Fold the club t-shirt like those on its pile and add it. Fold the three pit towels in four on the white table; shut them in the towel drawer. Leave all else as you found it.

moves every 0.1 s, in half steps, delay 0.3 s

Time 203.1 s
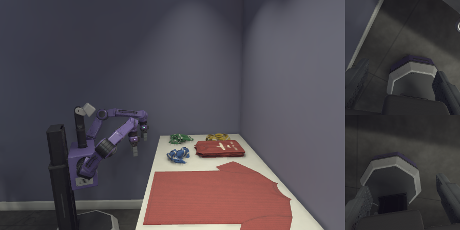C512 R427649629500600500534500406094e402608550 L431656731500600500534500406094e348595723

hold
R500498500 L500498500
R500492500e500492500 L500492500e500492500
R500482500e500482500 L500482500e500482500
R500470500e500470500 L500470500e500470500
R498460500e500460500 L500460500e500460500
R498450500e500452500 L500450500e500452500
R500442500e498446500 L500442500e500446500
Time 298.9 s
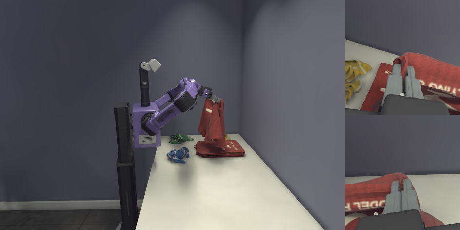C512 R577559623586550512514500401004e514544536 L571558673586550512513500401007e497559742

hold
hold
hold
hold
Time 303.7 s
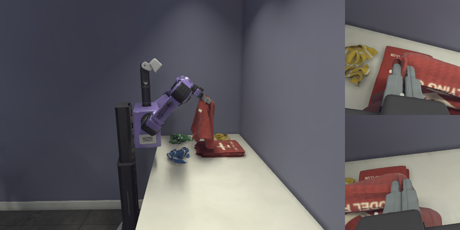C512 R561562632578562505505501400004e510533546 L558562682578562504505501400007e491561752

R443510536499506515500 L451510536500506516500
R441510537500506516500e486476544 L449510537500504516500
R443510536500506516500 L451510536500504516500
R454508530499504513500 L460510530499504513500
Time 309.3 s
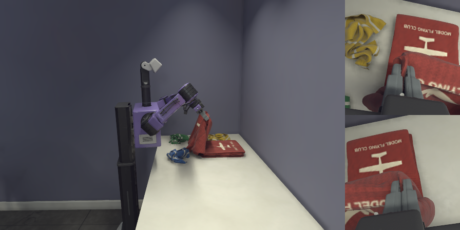C512 R560595645564577499498500400004e521537564 L561595695563578499498500400007e480577761

R557558499500500502500e529544508 L557558499
R559558498500500502500e526544506 L559556498499500502500
R559558498500500502500e525544509 L559558498499500502500
R561558498501500504500e525546509 L559558498499500504500
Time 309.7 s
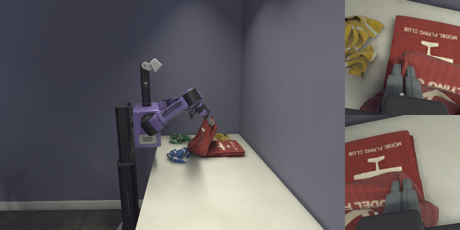C512 R571606645562578499498500400004e526544565 L572607695562579499498500400007e486581759

R560556500501500506500e523546511 L559556498501500506500
R561556498500500510500e523550511 L559556498500500508500
R561556498500500510500 L561556498500500510500
R561556498501500512500 L561556498501500512500
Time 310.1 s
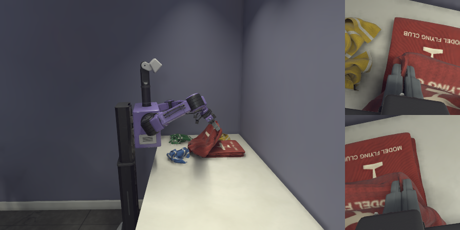C512 R581616645561580499498500400004e531552566 L582616695560580498498499400007e491585756

R561556498501500512500 L561554498501500512500e544522459
R561554498501500512500 L559554498501500512500e545522454
R561554498501500512500 L559554498499500513500e546524450
R560554500499500515500 L559554498499500515500
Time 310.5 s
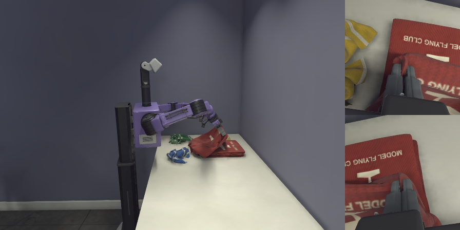C512 R590624645556583499498500400004e534560568 L591625695556583499498500400007e499588750

R560556500499500515500 L561554498499500515500
R560556500501500514500 L559556498501500514500
R559556498501500512500 L559556498501500512500
R559556498500500510500 L557556499500500510500
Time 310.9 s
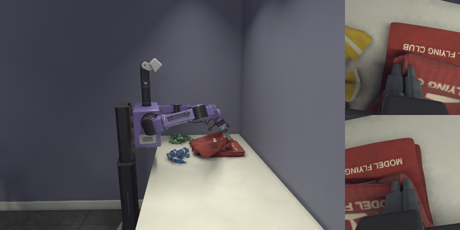C512 R602635645549587499498500400004e537568573 L602635694548588499498499400007e506592742

R557554499500500508500 L557554499500500508500
R547546499501500506500 L547546499501500506500
R533536498501500504500 L535536500501500504500
R518522498 L518522500
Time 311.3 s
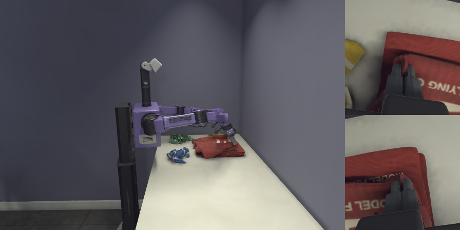C512 R612644645541591499499500400004e538577581 L612645694541591499498500400007e514594730

hold
hold
hold
hold
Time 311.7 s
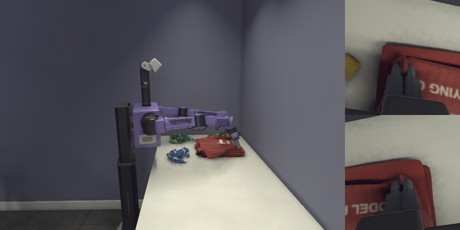C512 R618650645538592500499500400004e537584589 L618650694538593499498500400007e518595720

hold
hold
hold
hold
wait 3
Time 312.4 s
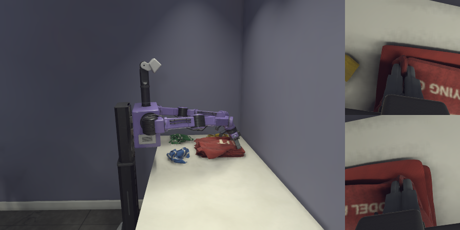C512 R618650645538592500499501400004e537585589 L619650694538593499498500400007e519595720

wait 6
R507504494500502500516 L505506505500500500513
R505498488500502500536 L507502511500500500533e499506502
R505494485 L506498515
R500486484500500500505e506494474 L501490514500500500506
R494468485 L494470516
R487448491500500500505 L488448511500500500504
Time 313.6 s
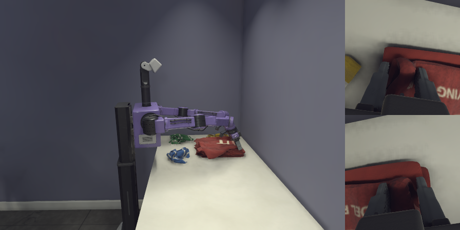C512 R619651644538593500498501400040e537584588 L619651695538593499498500400040e519595720

R478418493 L477418508
R462398495499500502508 L463396509500500502509e481460548
R440394492499500513500e498438457 L440394508501500512500e484460547
R418404493500500525506e495446460 L420402509499500523506e483460541
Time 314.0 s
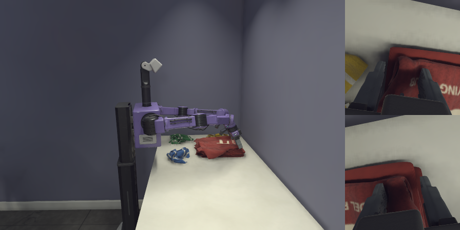C512 R618645641538592500498501400050e538582584 L618645697537593499498500400050e518594722

R400416495501500529500e492448459 L401416509501500529500e477460542
R390426495501500529505e490448457 L391426509501500529504e471460550
R382432495500500527500e485446454 L383432509500500527500e464462556
R378434496500500525504e484448457 L379434508500500525504e458462555
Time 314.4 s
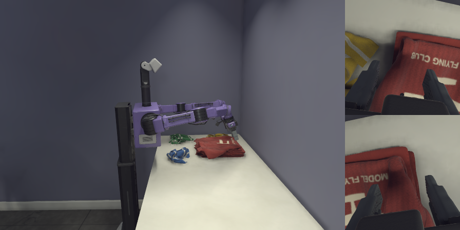C512 R607628640531595500498500400064e537571577 L608628699531595499498499400065e515587730

R378436496499500523500e480448460 L377436509501500522500e453460554
R378438496499500521503e479450462 L377438509501500520504e451458553
R377440494498500519500e475450465 L377440509501500520500e448458549
R375440495500500518504e474450467 L377440509500500518504e445458546
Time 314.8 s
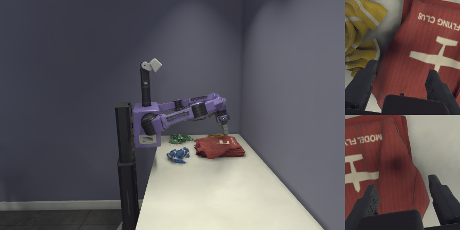C512 R588617640518598500498501400073e535563569 L589617700518598499498499400073e509581739

R375440495500500518500e472452470 L376442507500500518500e444458542
R376440497500500518503e471452474 L376440507500500518503e441456539
R376440497500500516500e470452476 L376440507500500518500e440456535
R380444496500500516500e469454481 L381442508500500518500e440458531
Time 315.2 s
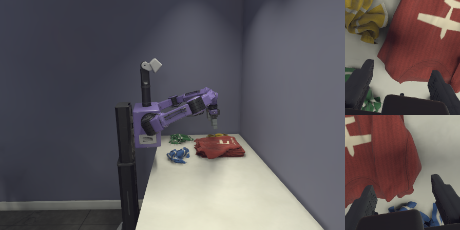C512 R568607639508600500498501400080e531554562 L569607701508600499498500400081e500574748

R401452497499500515500e472462486 L399452508499500515500e448466523
R425464497e479474491 L425464505501500512500e461476516
R456480498500500508500e489484496 L457480502
Re496492499 L482492500
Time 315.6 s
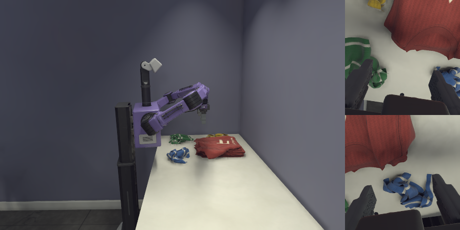C512 R551598639500600501498501400083e526546558 L552598702500600500498500400084e490567754

R494498499
hold
hold
hold
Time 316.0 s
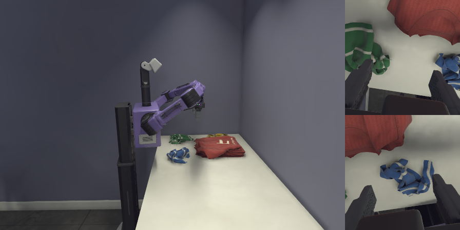C512 R541593638495600501498501400083e524543556 L542593703495600500498500400084e485564756

hold
R503520495 L501518504500500500497
R505542488500500498492 L500540510500500498492
R506570480e515534478 L502570518
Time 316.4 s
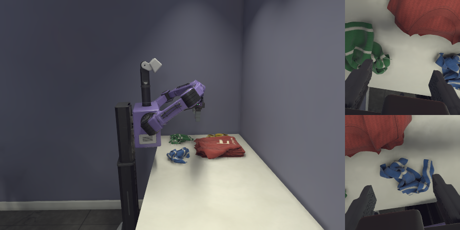C512 R541593638495600501498501400083e524542556 L542593703495600500498500400084e485564756

R508588473499500496487e518546471 L503590522499500496494
R507602470e519552469 L504602524
R509608467499500496495e517554469 L504606526499500496494
R509608467499500496500e518556471 L502606526
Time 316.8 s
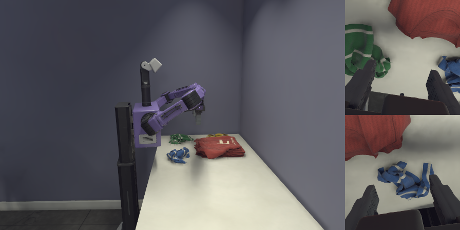C512 R541601636496600500498500400069e525545555 L542601705496600500498500400069e484567758

R509608467499500496493 L502606526501500496494
R507608470499500496500 L502608526501500496500
R507604470e511552477 L502604524
R506588474e508544482 L503586520
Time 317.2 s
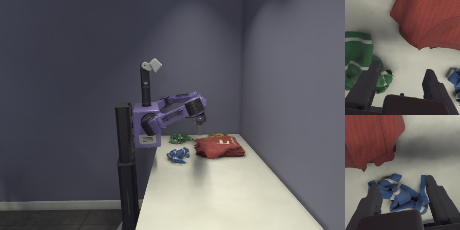C512 R543619631498600500498500400057e528554550 L543619709497600499498499400057e480576761

R506564480501500498500e505534485 L502564516500500498500
R502536489e502520491 L500536510
R501516496500500498497e501508496 L499516504500500498497
Re502504500
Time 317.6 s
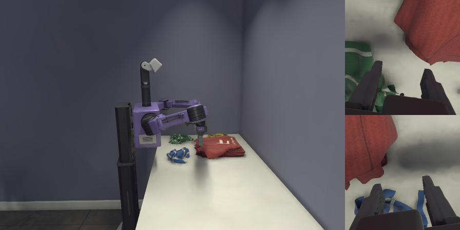C512 R544635626499600500498500400057e530562546 L543635713499600500498500400058e477583763

hold
R500500500 L500500500
hold
hold
